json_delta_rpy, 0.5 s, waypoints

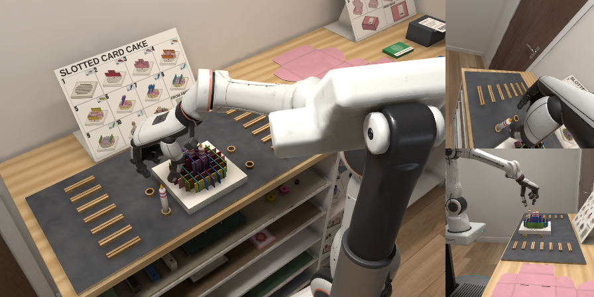R 542 191 158, 4 4 -100, 67 74 5, 25, tips 21 34 176, 22 99 178, 9 62 105, -14 57 94, -30 55 85. Base. Camera -227 401 914, 67 -34 -66, -49 -87 -4

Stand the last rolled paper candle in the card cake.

{"arm": {"position": {"x": 0.1, "y": 0.5, "z": -11.0}, "rotation": {"roll": 0.2, "pitch": 0.0, "yaw": -0.1}, "thumb": {"thumb_x": 0.1, "thumb_y": -0.5, "thumb_z": 0.0}, "index": {"index_x": -0.2, "index_y": 0.3, "index_z": 0.0}, "middle": {"middle_x": -0.1, "middle_y": 0.5, "middle_z": 0.4}, "ring": {"ring_x": 0.1, "ring_y": -0.7, "ring_z": -0.2}, "little": {"little_x": 0.4, "little_y": 0.0, "little_z": 0.1}}, "base": {"forward": -0.1, "left": -0.2, "turn_left": 0.0}}
